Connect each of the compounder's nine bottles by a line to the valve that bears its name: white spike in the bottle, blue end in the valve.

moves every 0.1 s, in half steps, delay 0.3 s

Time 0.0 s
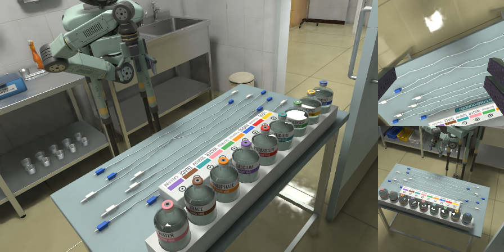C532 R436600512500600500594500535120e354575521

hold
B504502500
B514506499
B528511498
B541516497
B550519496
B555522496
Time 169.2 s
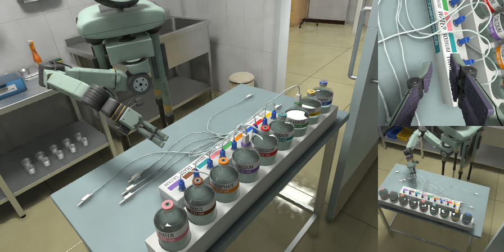C532 R457632441570571491546445430026e351588511

R395524459498492540500e509498485
R397524458498494540500e511498484
R401526457498494540500e510506477
R401526457498492540500e513502475
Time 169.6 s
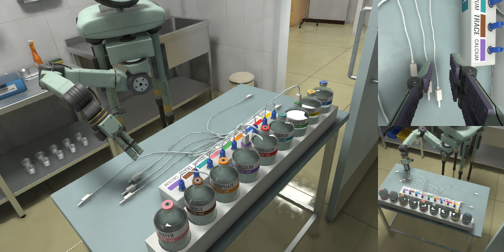C532 R431637432546588492565460435026e350590510

R404528458501490540500e519490475
R410530458499492538500
R425528462500492536500e516504475
R445524472500494530500e512514476
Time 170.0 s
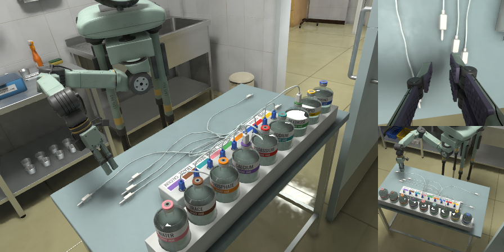C532 R413642425524597493575477439026e352591507

R464522480500494523500
R480516487499496516500
R492508493500498510500
hold
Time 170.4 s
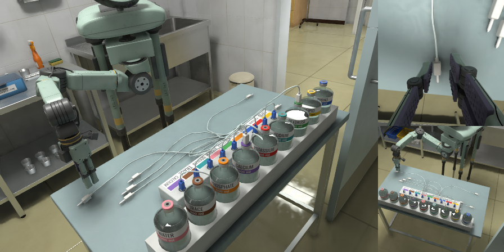C532 R398648418502600494582495443026e355591502

hold
hold
R500526497497500500500
R499550496
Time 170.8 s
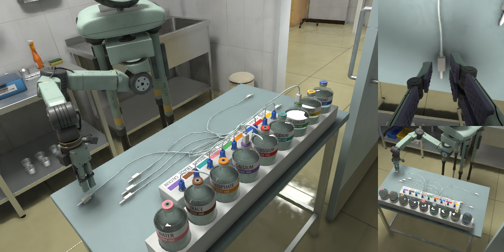C532 R397649417496600494583500444026e357591500

R498554497498498501500
R499542498
R500524500
R499514498
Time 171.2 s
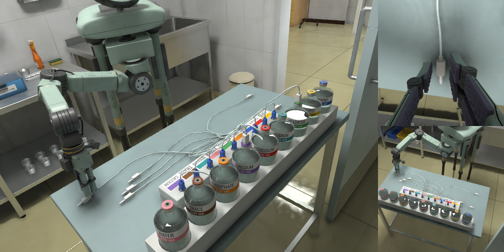C532 R396656417496600493583500444026e356593500

R499508498
hold
hold
R500500500500500500474
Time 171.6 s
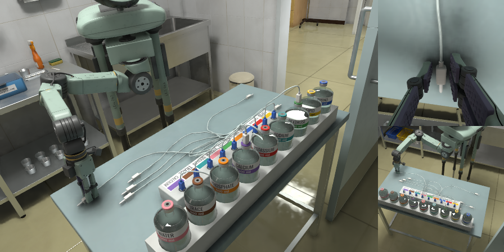C532 R396661416495600493583500445026e355596500

hold
hold
hold
hold
hold
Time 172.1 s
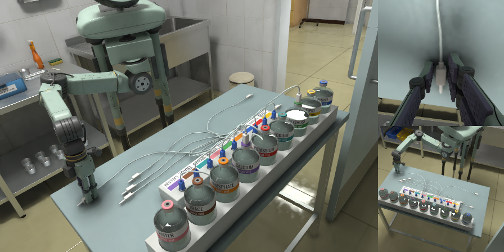C532 R396661416495600493583500445018e355596499

hold
hold
hold
hold
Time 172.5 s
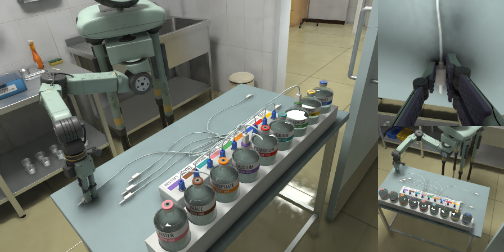C532 R396661416495600493583500445014e355596499

R504480505503500490500
R507460512508500481500
R513442523512500473500
R520434530516500468500
R527430535519498465500
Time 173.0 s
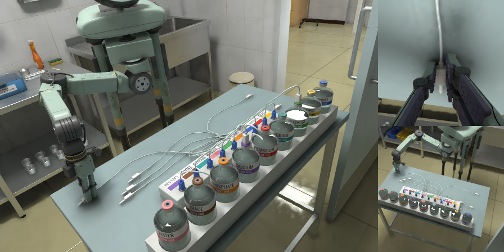C532 R397660417498600493583498445014e355596500

R532432536519498465500
R538434536518500464500
R542438535518500464500
R547442532518502464500
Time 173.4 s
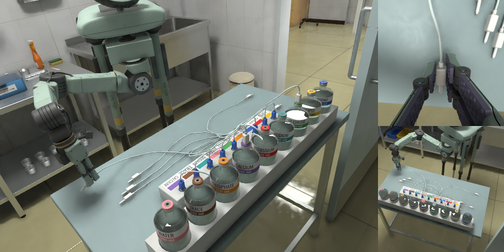C532 R401646423519598504582486444014e353597502

R554442527518504464500
R556444523518506464500
R560446519518508464500e499516496
R562450515516510465500
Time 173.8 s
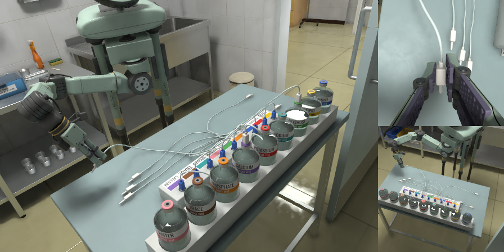C532 R409633430544589515576472441014e352599503

R567452511516512465500
R570454506515516463500
R574458501514518466500
R575460495513518467500e498526497
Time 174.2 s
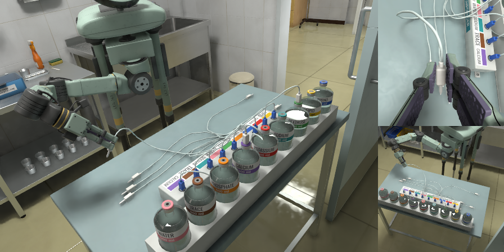C532 R422621434566572522564462433014e351603502

R577464491514520469500e499526496
R580468486514522469500e499532496
R582470482514524469500e501530494
R581472478514526472500
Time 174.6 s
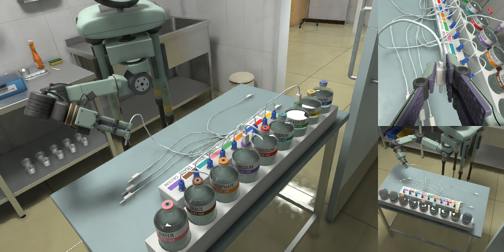C532 R437612435583552520546456423014e351609501

R582476472513528475500
R581480468513530475500
R583484464513532475500
R582488459513532477500
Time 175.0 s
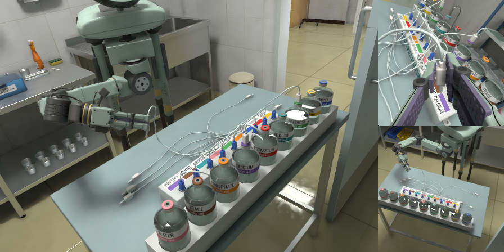C532 R454605431595531509523458412014e352614499

R581488458513532480500
R580490453514534482500e523474474
R578494450515534483500e526458475
R577498449515534486500
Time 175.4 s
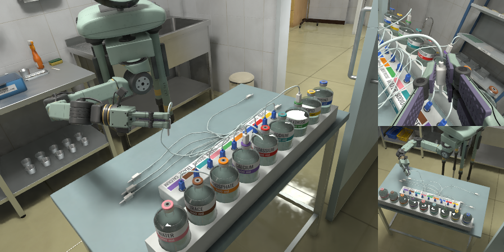C532 R472601424599514491496466406014e354617495

R574500445515536486500
R570502446514536489500
R565506447515536491500
R557508449516536495500
